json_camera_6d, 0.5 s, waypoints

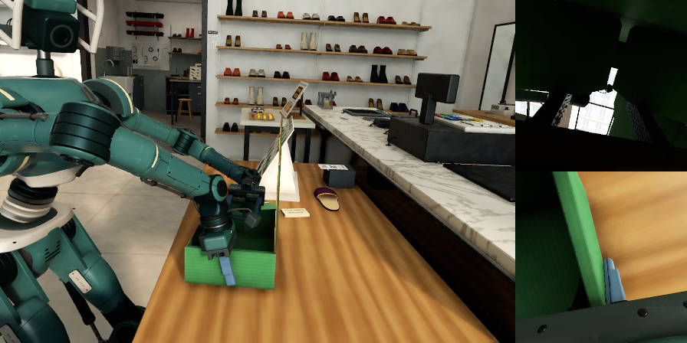R -59 237 885, 21 95 22, -9 24 -97, 10. L -43 103 1120, -9 34 -94, 99 8 -7, 72. Base. Camera 484, 5 -96 -26
{"right": {"position": [-0.059, 0.237, 0.885], "rotation": [0.974, -0.181, -0.138, -0.093, 0.239, -0.967], "gripper": 0.010}, "left": {"position": [-0.043, 0.103, 1.120], "rotation": [-0.048, 0.937, 0.346, 0.994, 0.077, -0.072], "gripper": 0.072}, "base": [0.000, 0.000, 0.000]}

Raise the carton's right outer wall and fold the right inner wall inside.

{"right": {"position": [-0.060, 0.241, 0.884], "rotation": [0.972, -0.182, -0.146, -0.102, 0.233, -0.967], "gripper": 0.034}, "left": {"position": [-0.039, 0.067, 1.136], "rotation": [0.011, 0.922, 0.387, 0.991, 0.040, -0.126], "gripper": 0.032}, "base": [0.000, 0.000, 0.000]}
